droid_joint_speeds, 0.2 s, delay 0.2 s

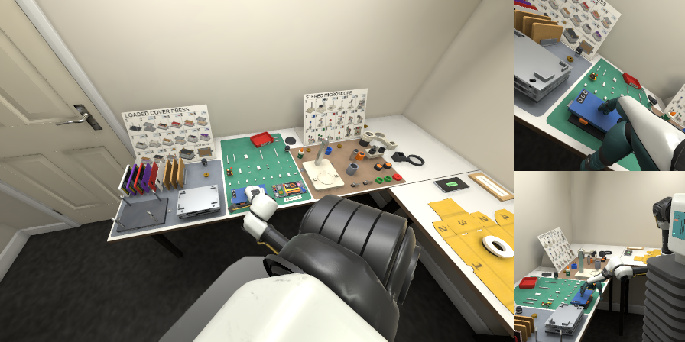R joints -22 11 118 -17 -60 48, 338 -325 830, 14 1 -99, 82 -57 11, 93, tips 15 -7 124, 24 101 126, 6 102 126, -10 40 66, -21 39 60. Torso joints 405. Base. Head -47 49. Camera 45 -59 1505, 45 -48 -76, -73 -69 0

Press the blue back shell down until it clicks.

[0.03, 0.03, 0.11, 0.04, -0.13, -0.02, 0.05, 0.000, 0.000, 0.000, 0.000, 0.000, 0.000, 0.000, 0.005, -0.004, 0.000, 0.000, 0.000, 0.000, 0.000, 0.000, 0.001, 0.000, 0.000, 0.00, 0.00, 0.00]
